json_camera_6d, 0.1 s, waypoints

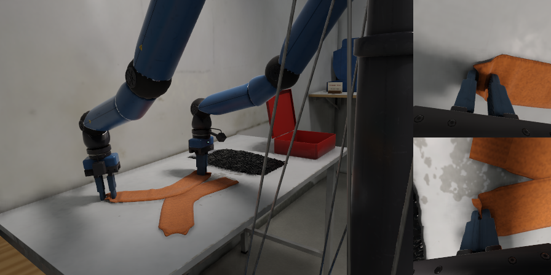R -16 121 1150, 1 99 15, -48 14 -87, 4. L -299 174 980, 12 97 22, 99 -14 6, 22. Base. Camera 384, -5 -97 -22
{"right": {"position": [-0.016, 0.121, 1.150], "rotation": [0.879, 0.065, -0.472, -0.476, 0.139, -0.868], "gripper": 0.004}, "left": {"position": [-0.299, 0.174, 0.980], "rotation": [-0.086, -0.216, 0.973, 0.989, -0.136, 0.058], "gripper": 0.022}, "base": [0.000, 0.000, 0.000]}

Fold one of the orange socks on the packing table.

{"right": {"position": [-0.014, 0.124, 1.151], "rotation": [0.878, 0.063, -0.474, -0.478, 0.134, -0.868], "gripper": 0.000}, "left": {"position": [-0.296, 0.177, 0.980], "rotation": [-0.086, -0.212, 0.974, 0.988, -0.142, 0.056], "gripper": 0.004}, "base": [0.000, 0.000, 0.000]}
